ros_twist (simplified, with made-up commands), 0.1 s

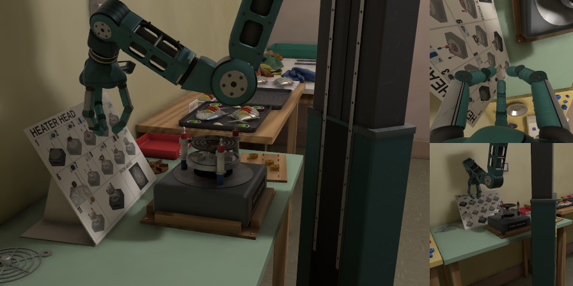R 388 -213 224, 0 0 -100, -12 99 0, 23, tips 0 -20 152, 17 10 152, -17 10 152. Base. Camera 591 834 517, -39 -87 -30, -92 40 1

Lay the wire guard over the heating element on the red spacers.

twist: {linear: {x: 0.028, y: 0.042, z: 0.004}, angular: {x: 0.00, y: 0.00, z: 0.04}}
gripper: {position: 0.023}
thumb: {thumb_x: 0.000, thumb_y: 0.000, thumb_z: 0.000}
index: {index_x: 0.014, index_y: 0.012, index_z: 0.000}
middle: {middle_x: -0.012, middle_y: 0.008, middle_z: -0.001}
cmd_vel: {linear: {x: 0.000, y: 0.000}, angular: {z: 0.00}}
